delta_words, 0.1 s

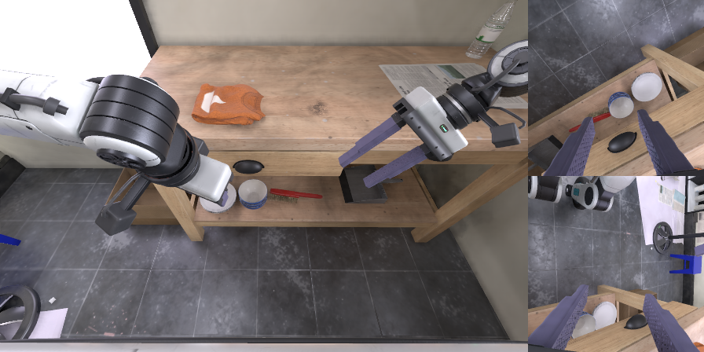R 195 354 292, -63 77 -8, -77 -61 16, 74. L -112 363 242, -1 94 35, -93 -14 34, 58. Base. Head 0 52. Camera 589, 0 79 62, 100 0 0

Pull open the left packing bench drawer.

L right 1 down 9 away 8 tipaway 5 cw 3 tipleft 1 B500500500
